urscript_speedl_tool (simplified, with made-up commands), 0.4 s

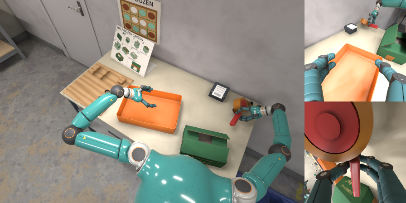R 601 1047 601, -65 72 25, 52 66 -54, 16, tips 0 -17 145, 12 16 146, -12 16 146. L -6 851 611, 78 58 25, 23 10 -97, 95, tips 0 57 145, 12 -56 146, -12 -56 146. Base. Camera 1117, 0 83 56, 100 1 0

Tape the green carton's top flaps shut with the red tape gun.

right: speedl(in_tool([0.007, -0.040, 0.003, 0.61, 0.20, 0.18]), a=5)
right: rq_move(253)
right: set_thumb([0.000, 0.000, 0.000])
right: set_index([0.000, 0.000, 0.000])
right: set_middle([0.000, 0.000, 0.000])
left: speedl(in_tool([0.000, 0.000, 0.000, 0.00, 0.00, 0.00]), a=5)
left: rq_move(62)
left: set_thumb([0.000, 0.000, 0.000])
left: set_index([0.000, 0.000, 0.000])
left: set_middle([0.000, 0.000, 0.000])
set_base([0.000, 0.000, 0.000])
